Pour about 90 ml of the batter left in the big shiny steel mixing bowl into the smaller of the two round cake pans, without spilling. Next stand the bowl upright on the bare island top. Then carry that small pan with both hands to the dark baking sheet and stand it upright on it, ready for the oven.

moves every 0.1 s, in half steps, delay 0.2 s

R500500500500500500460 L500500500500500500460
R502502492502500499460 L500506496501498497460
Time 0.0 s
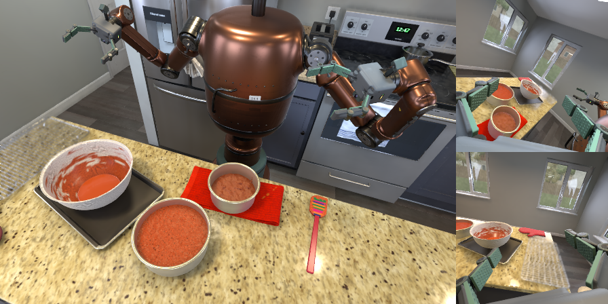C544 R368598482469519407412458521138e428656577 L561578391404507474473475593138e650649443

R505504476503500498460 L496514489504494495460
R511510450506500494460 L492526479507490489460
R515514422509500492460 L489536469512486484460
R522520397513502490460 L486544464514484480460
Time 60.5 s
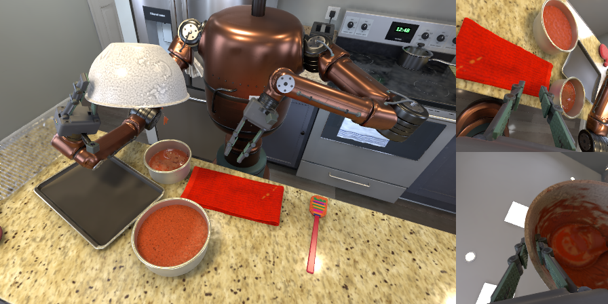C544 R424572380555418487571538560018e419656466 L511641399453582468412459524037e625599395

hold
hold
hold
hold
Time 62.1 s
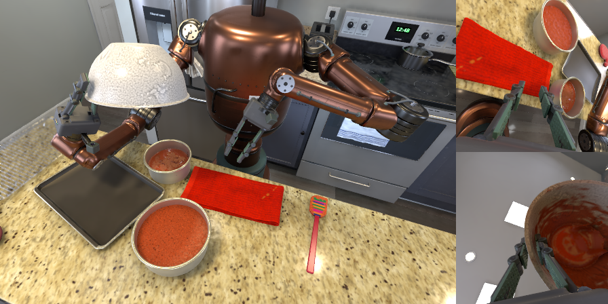C544 R424572380555418487571538560018e419656466 L511641399453582468412459524037e625599395

hold
hold
hold
hold
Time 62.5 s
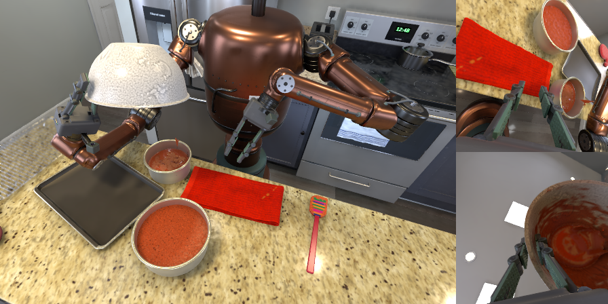C544 R424572380555418487571538560018e419656466 L511641399453582468412459524037e625599395

hold
hold
hold
hold
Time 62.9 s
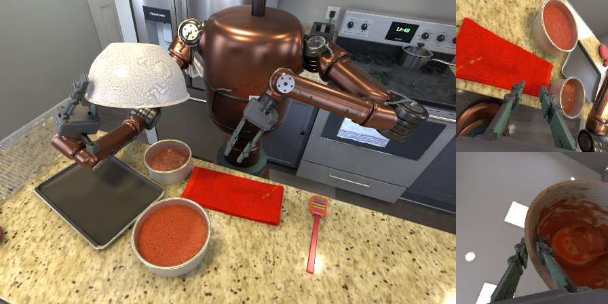C544 R424572380555418487571538560018e419656466 L511641399453582468412459524037e625599395

hold
hold
hold
hold
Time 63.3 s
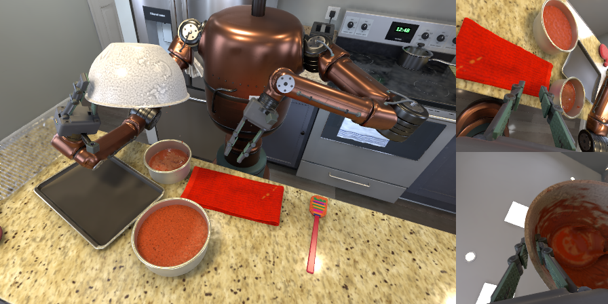C544 R424572380555418487571538560018e419656466 L511641399453582468412459524037e625599395

hold
hold
hold
hold
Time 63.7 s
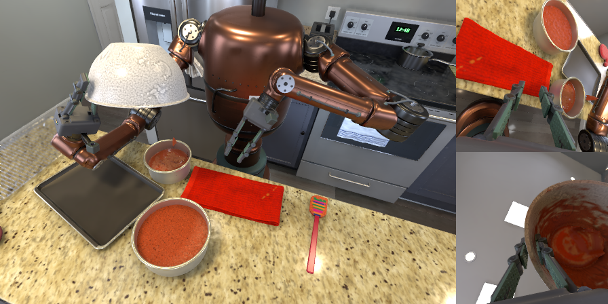C544 R424572380555418487571538560018e419656466 L511641399453582468412459524037e625599395

hold
hold
hold
hold
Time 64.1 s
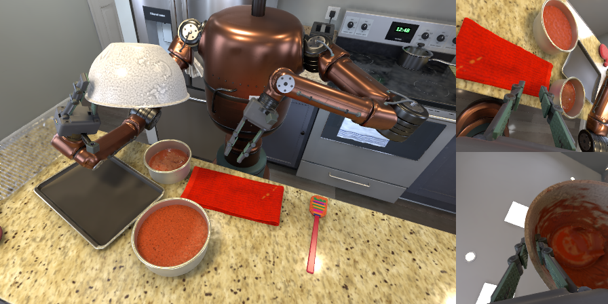C544 R424572380555418487571538560018e419656466 L511641399453582468412459524037e625599395

hold
hold
hold
hold
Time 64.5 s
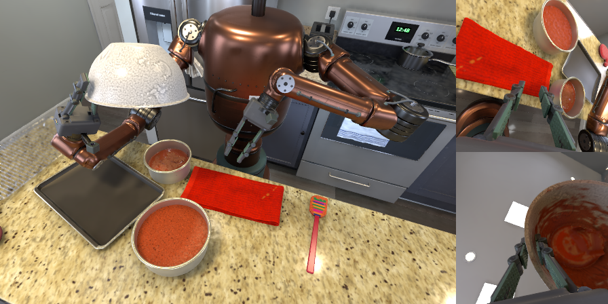C544 R424572380555418487571538560018e419656466 L511641399453582468412459524037e625599395

hold
hold
hold
hold
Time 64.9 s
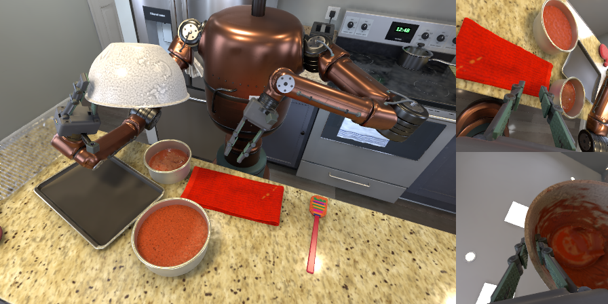C544 R424572380555418487571538560018e419656466 L511641399453582468412459524037e625599395

hold
R503498498503498498500
R505500497506496499500
R510504494512492500500
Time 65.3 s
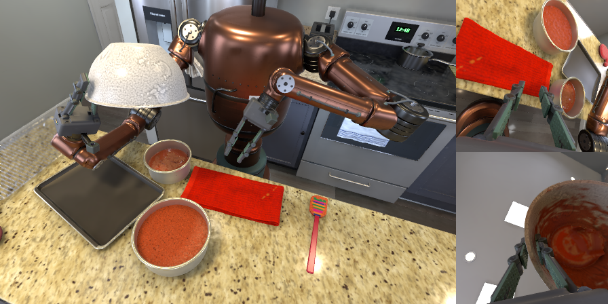C544 R424572380555418487571538560018e419656466 L511641399453582468412459524037e625599395

R515508494517488502500
R521512492523482503500
R527516491526478506500
R531522489532474507500
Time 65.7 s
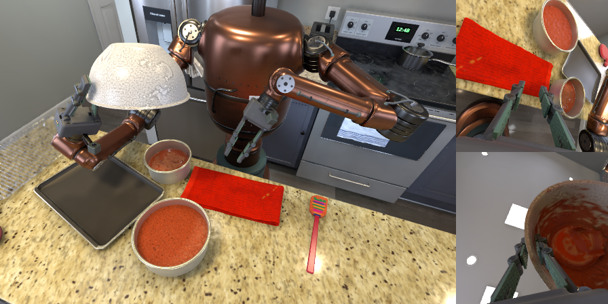C544 R426574379557419485567536565018e418655467 L511641399453582468412459524037e625599395

R533526490536472510500
R534528492537468509500
R535528496538468510500
R536528498537466509500
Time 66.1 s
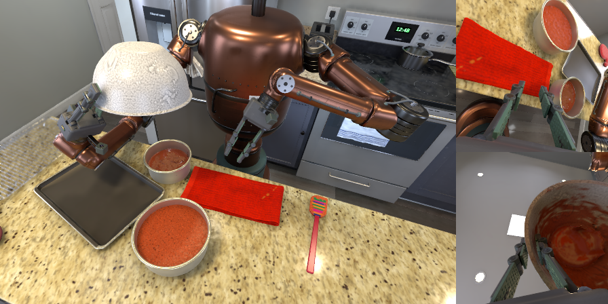C544 R431578377564425482555527579018e413654470 L511641399453582468412459524037e625599395

R533528502537468509500
R531526505535470508500
R526524506533472509500
R524522505527476507500
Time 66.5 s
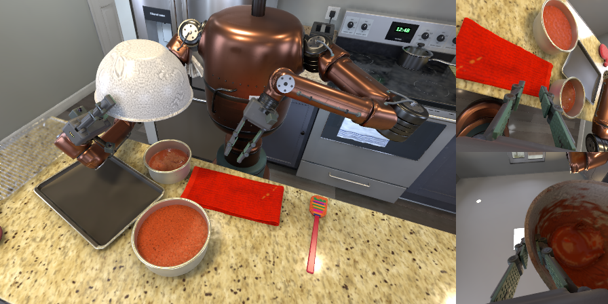C544 R435582377570432481539514591018e410652472 L511641399453582468412459524037e625599395

R519518505525480507500e483488503
R515512505518486503500
R509506504513490502500
R504500502507496500500
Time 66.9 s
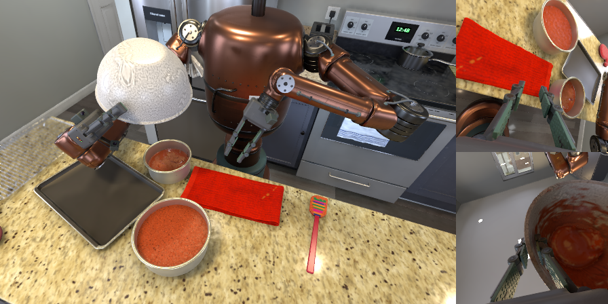C544 R440587378577439482524500597018e406649474 L511641399453582468412459524037e625599395

R500496500502502499500
R494490497495508499500
R489484497488514495500
R484478496484518493500
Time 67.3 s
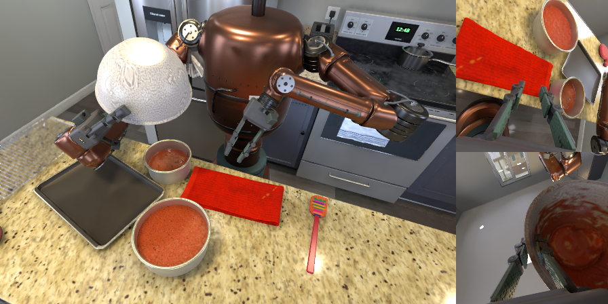C544 R440587378578440482522498598018e405649474 L511641399453582468412459524037e625599395

R482474497481522490500
R477470497475526489500
R474468499472530488500
R470466501470532487500
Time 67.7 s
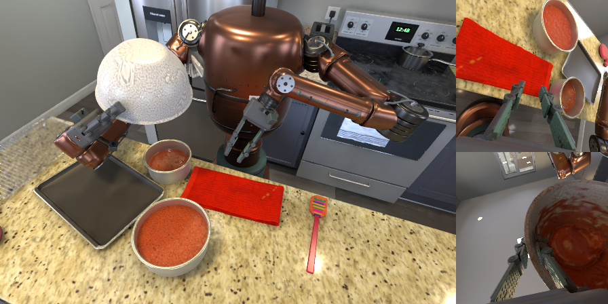C544 R437584377574436481532509594018e408651472 L511641399453582468412459524037e625599395

R470464504470534487500
R470466508470534487500
R471466510471532486500
R472470512471530486500
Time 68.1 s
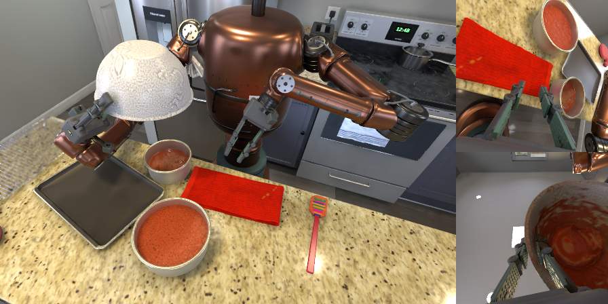C544 R433580377568429481547522586018e412653471 L511641399453582468412459524037e625599395

R475472512474526487500
R477478513478524490500
R482480513482520489500
R487486510488514491500
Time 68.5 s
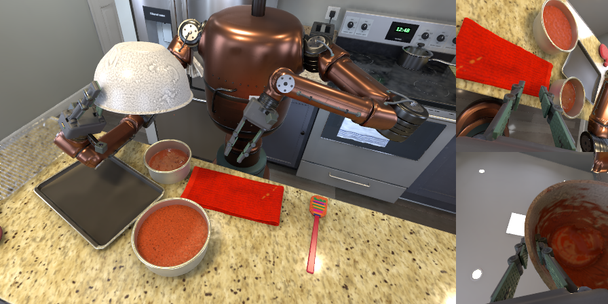C544 R428575379560421484564534569018e418656468 L511641399453582468412459524037e625599395

R492490507492508493500
R499494503500502496500
R503498498505498497500
R509502495512492500500
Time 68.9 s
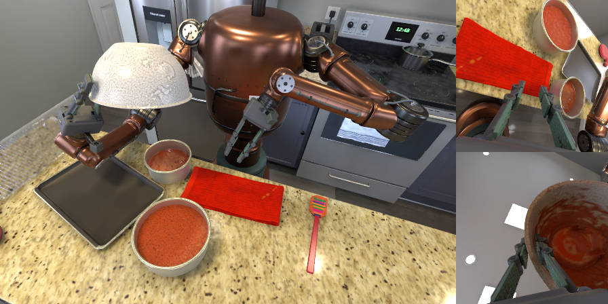C544 R426573381556418486570538560018e420657467 L511641399453582468412459524037e625599395

R512506493517488502500
R517512490521482504500
R523516487526478506500
R525520488531474505500
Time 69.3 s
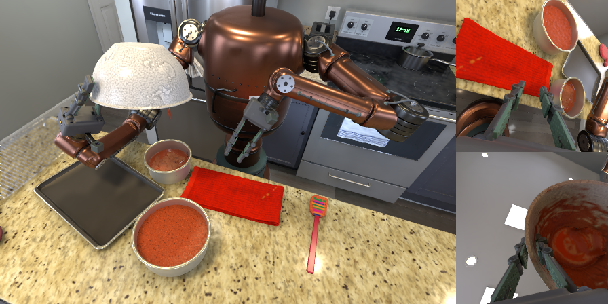C544 R427574380558420485567536565018e418656468 L511641399453582468412459524037e625599395

R530522487535470508500
R532526491537468509500
R533528493537468509500
R532530495537468509500
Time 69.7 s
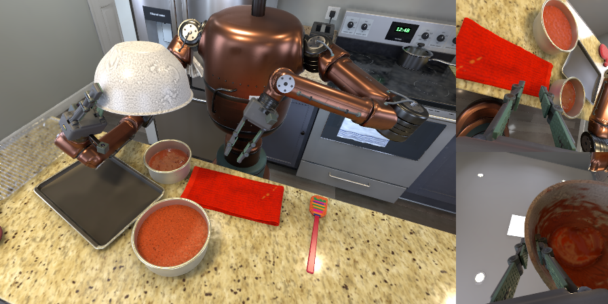C544 R431578378564425482554527580018e413654470 L511641399453582468412459524037e625599395

R531530498537468509500
R529528502536470510500
R525524504533472509500
R522520506527476507500e481486507
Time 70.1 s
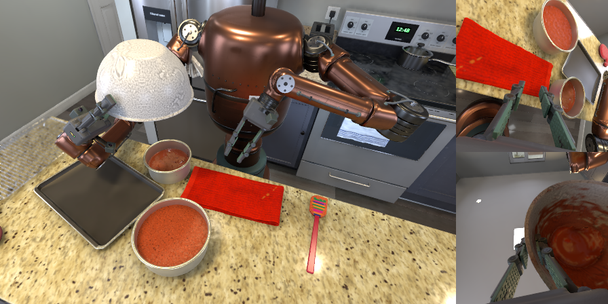C544 R436583377571433480537513592018e408651473 L511641399453582468412459524037e625599395

R519516505524480505500e483488503
R515512505518486503500e490494499
R509508504513490502500
R504500502507496500500
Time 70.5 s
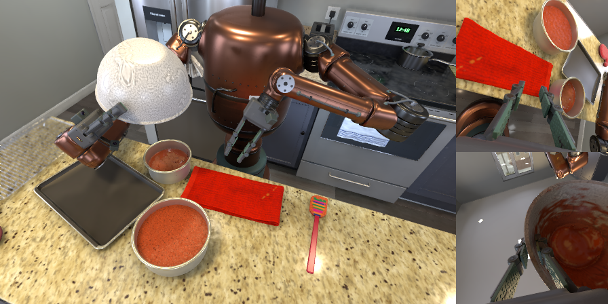C544 R440587378577439482524501597018e406649474 L511641399453582468412459524037e625599395

R498494501502502499500
R495488499495508499500
R489484497488514495500
R485480495484518493500
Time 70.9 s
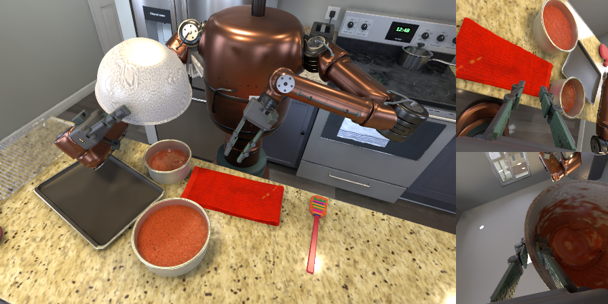C544 R440587378578440482522499598018e405649474 L511641399453582468412459524037e625599395

R481474495481522490500
R477470497475526489500
R474468499472530488500
R471466503470532487500
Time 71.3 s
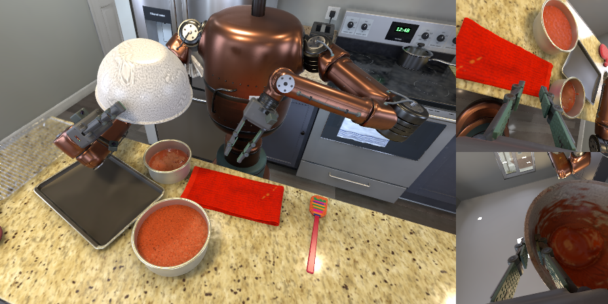C544 R438585377575436481530507595018e407651473 L511641399453582468412459524037e625599395

R470464504470534487500
R470466508470534487500
R469466511470532487500
R472470512471530486500
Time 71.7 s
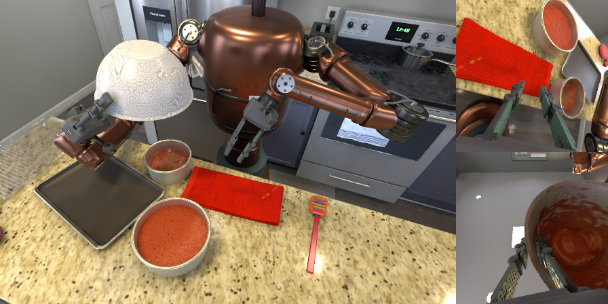C544 R433579377567428481549524584018e413654470 L511641399453582468412459524037e625599395

R475472512474526487500
R479478512480524489500
R482480513482520489500
R487486510488514491500
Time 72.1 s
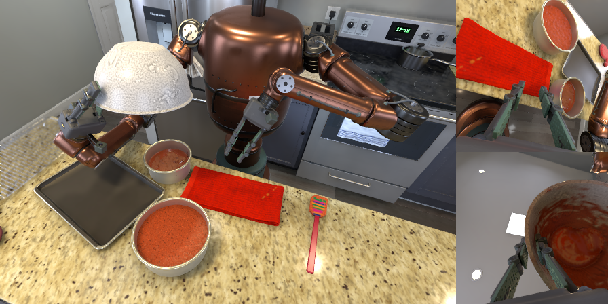C544 R428575379560421484564534569018e418656468 L511641399453582468412459524037e625599395

R492490507492510493500
hold
hold
hold
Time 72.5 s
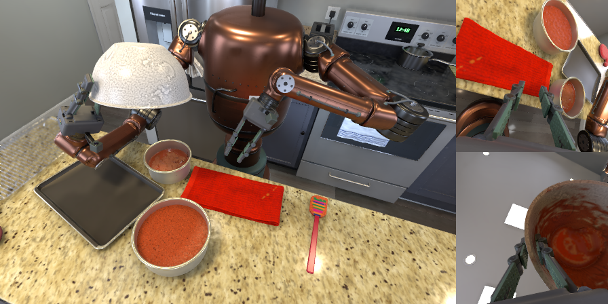C544 R426573381556418486571538560018e420657467 L511641399453582468412459524037e625599395

hold
R500496500
hold
hold
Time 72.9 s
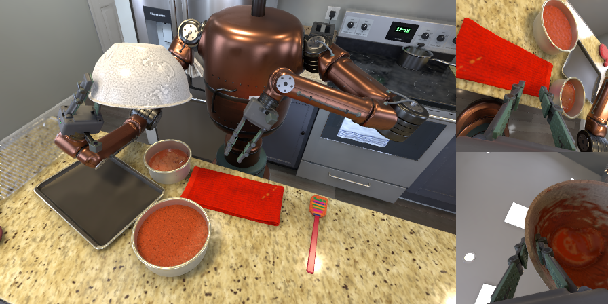C544 R426573381556418486571538559018e420657467 L511641399453582468412459524037e625599395

hold
R500494504505500501500
R498490508510500506500
R494484513516502516500
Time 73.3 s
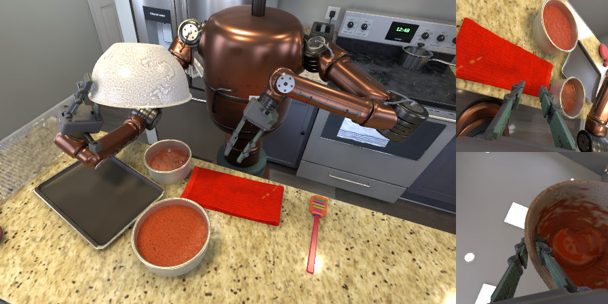C544 R426573381556418486571538559018e420657467 L511641399453582468412459524037e625599395

R489484518519504526500
R486494520517508534500
R486510520510512538500
R485526518498518536500
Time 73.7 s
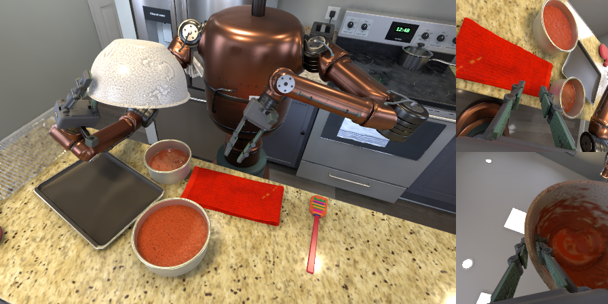C544 R424571383564426479567541561018e410653473 L511641399453582468412459524037e625599395

R487538514488520535500
R492542514482522533500
R499538514480520533500
R512524521480518533500
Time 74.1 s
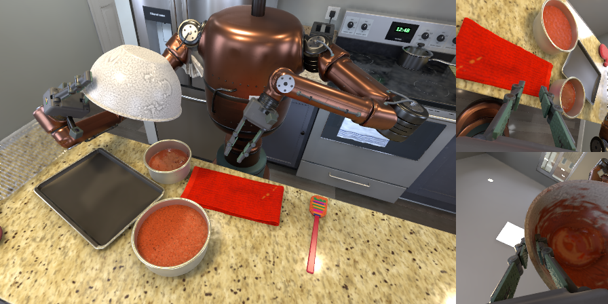C544 R422576386577442474562558553018e402648478 L511641399453582468412459524037e625599395

R527512526480514533500
R545496534481510534500
R557486539480506537500e478482515
R566480543481504539500e476476511
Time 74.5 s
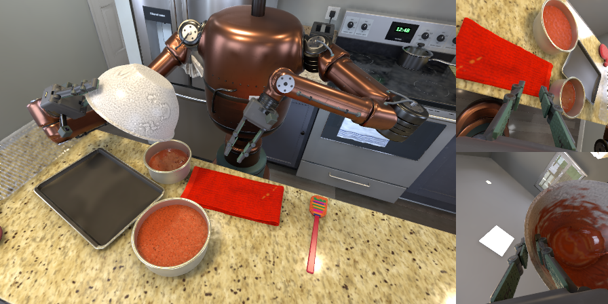C544 R424580389585455472553576538018e398646481 L511641399453582468412459524037e625599395

R571480542479504540500
R575484542481504539500
R578486543481504539500
R580490542481504539500
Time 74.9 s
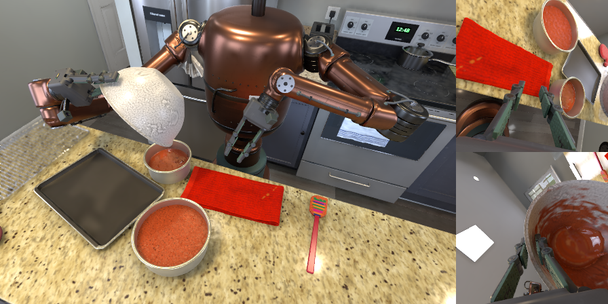C544 R435578395593473474533591526018e394642484 L511641399453582468412459524037e625599395

R580494542482504540500
R581498541482504540500
R580502539482502540500
R582506538483502542500
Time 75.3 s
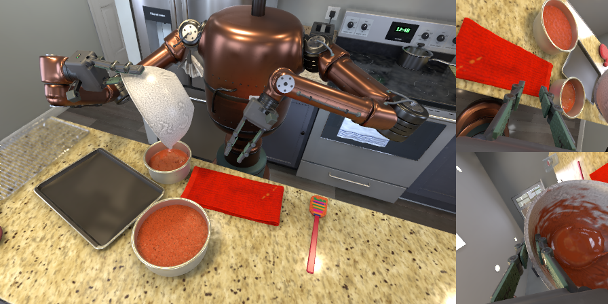C544 R448576402596493472511598514018e390637487 L511641399453582468412459524037e625599395

R581510536483504542500
R582514534483504542500e475452501
R579518533483504542500e477448497
R577522530483504542500e479444491
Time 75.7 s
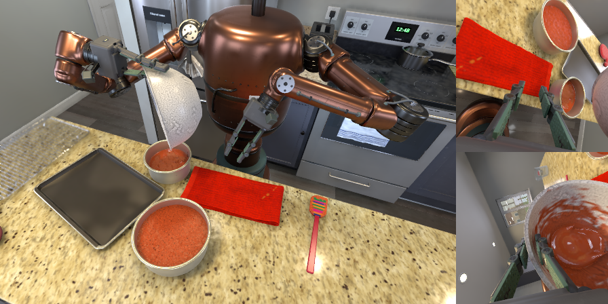C544 R461578408594514470486599503018e385629488 L511641399453582468412459524037e625599395

R573522527483504542500e481436488
R563524521484504544500e481430483
R552524514484504544500e485422478
R537524504484504544500e489420474
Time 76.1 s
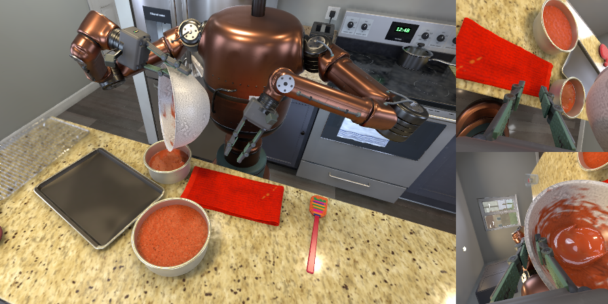C544 R472581412589531466465594495018e382622488 L511641399453582468412459524037e625599395

R522522494484504544500e493420472
R509522488484504544500e494428473
R501518486485504541500e496430477
R496514486487502533500e501444478
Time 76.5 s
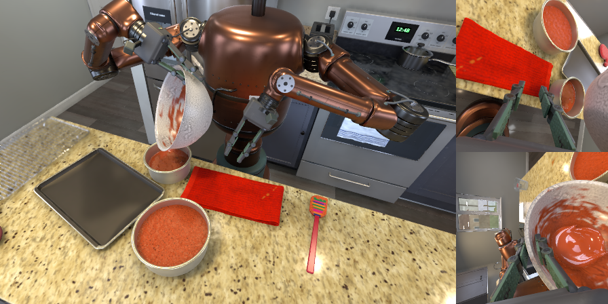C544 R480586413577549460443581488018e380610484 L511641399453582468412459524037e625599395

R497508490492502523500e501458486
R499502498498500508500e502484492
R500494504501500495500
R503486512507498480500
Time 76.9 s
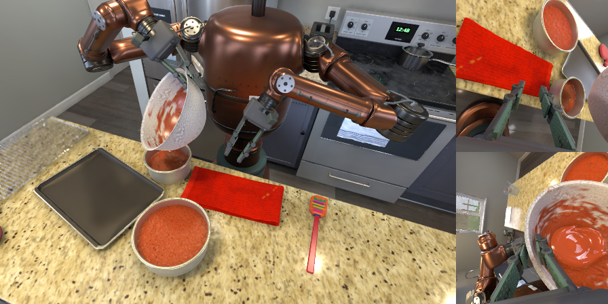C544 R480589411565561454427566484018e379600481 L511641399453582468412459524037e625599395

R501480518510498469500
R497474518513496462500
R487472514515496459500
R475470505516496456500
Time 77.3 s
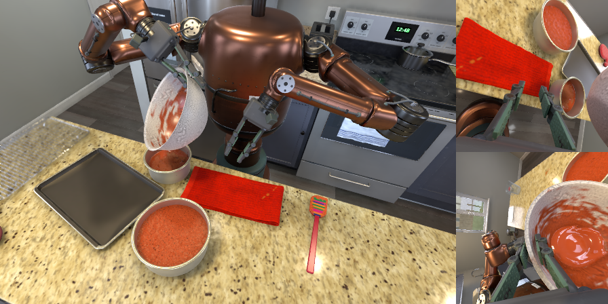C544 R480587413572554457435575486018e379607484 L511641399453582468412459524037e625599395

R461470497516496456500
R447472489516496456500
R440472484515496459500
R444476484514496464500
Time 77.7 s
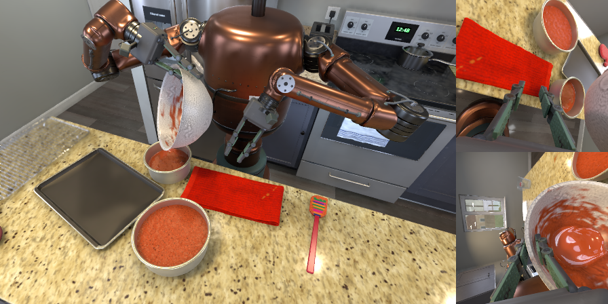C544 R476582413585538464456589492018e381619487 L511641399453582468412459524037e625599395

R457480485510498473500
R484492496503500489500e509520499
R512502505499502505500
R538512515491502521500
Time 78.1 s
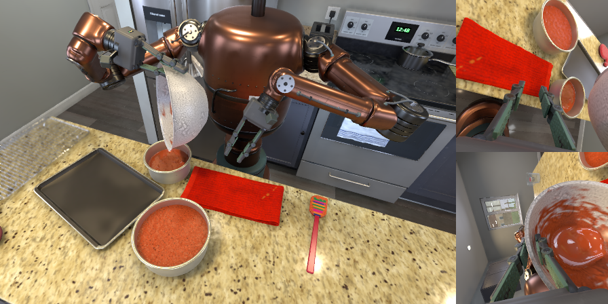C544 R468579411591525468473596498018e383625488 L511641399453582468412459524037e625599395

R558520520488504532500
R559522519485504541500
R555524515484504544500
R541524507484504544500
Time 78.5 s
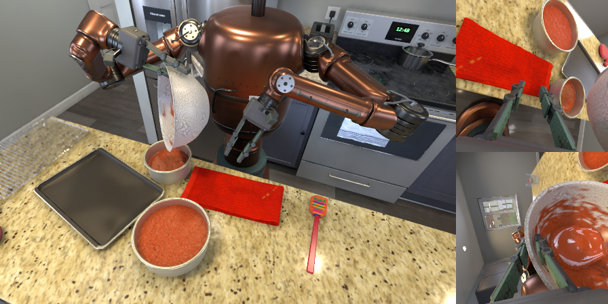C544 R473581413588533465463593494018e381620488 L511641399453582468412459524037e625599395

R529524497484504544500
R515522489484504544500
R504520486486504543500
R498516485487504537500
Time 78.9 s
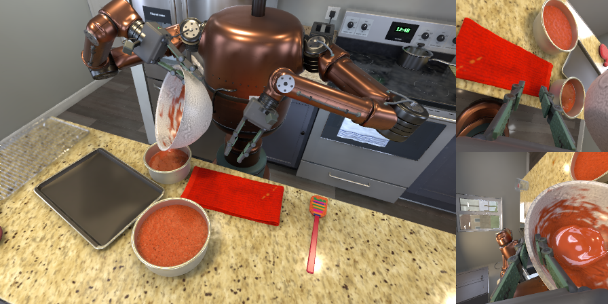C544 R480586413576550459441579487018e379607484 L511641399453582468412459524037e625599395

R497512490491502528500
R498502497495500512500
R500494504501500495500
R503484512508498477500
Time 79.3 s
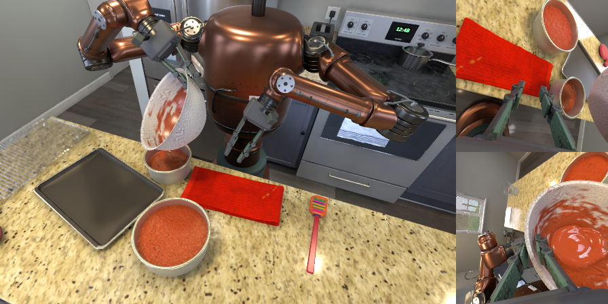C544 R480589411565560454427566483018e379600481 L511641399453582468412459524037e625599395

R501480518512498468500
R496476516515496462500
R487472514515496459500
R475472505516494456500
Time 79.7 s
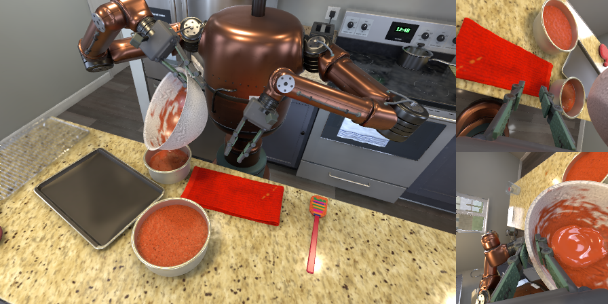C544 R480587413572554457435574485018e379606484 L511641399453582468412459524037e625599395

R462470499516496456500
R447472489516496456500
R440470484515496459500e519570512
R443476482514496464500
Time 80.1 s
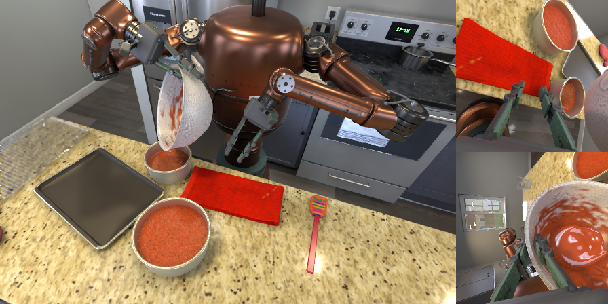C544 R476583413585539464456589492018e381618488 L511641399453582468412459524037e625599395

R454480485512498472500
R473488490506498483500
hold
hold
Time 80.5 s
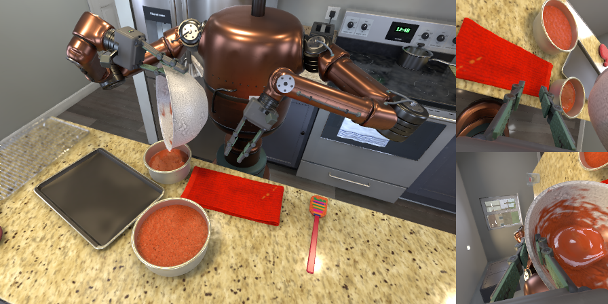C544 R467579411592524468474597498018e383625489 L511641399453582468412459524037e625599395

hold
R501498502502500499500
hold
hold
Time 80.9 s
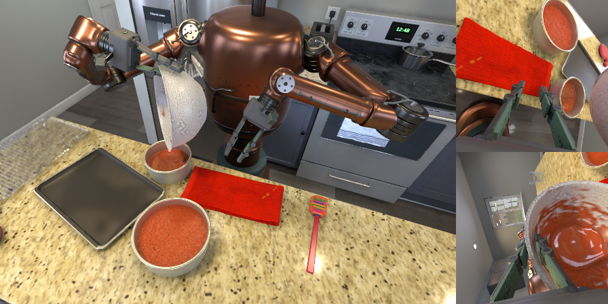C544 R466579410592522468476597498018e384626488 L511641399453582468412459524037e625599395

hold
R488496495502500492500
R473492490507500484500
R452490481512498472500
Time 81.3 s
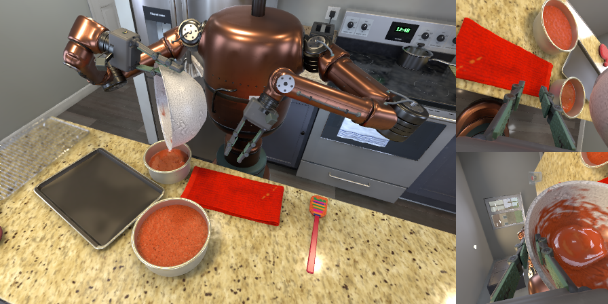C544 R466579410592522468476597499018e384626489 L511641399453582468412459524037e625599395

R437486474515496466500
R426488468518496460500
R422490464519496457500
R421494463520496454500
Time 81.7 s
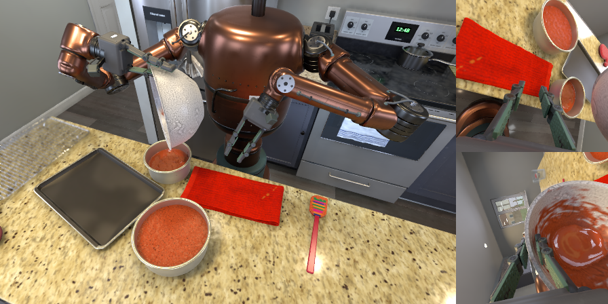C544 R458577407595511471490599505018e386631488 L511641399453582468412459524037e625599395

R421496463520496454500
R422498462521496456500
R425500462522496458500
R438502469517498462500
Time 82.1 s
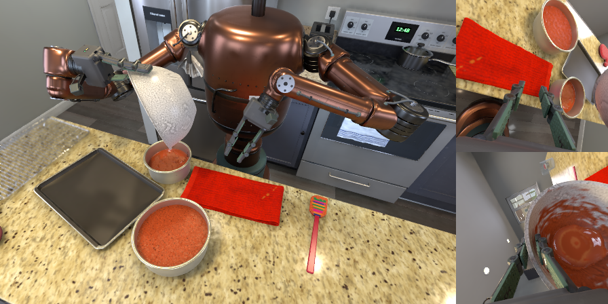C544 R445576401596490474514598516018e390638486 L511641399453582468412459524037e625599395

R455502478514498471500
R483500491505500488500
R511496507499502503500
R542492522490504519500
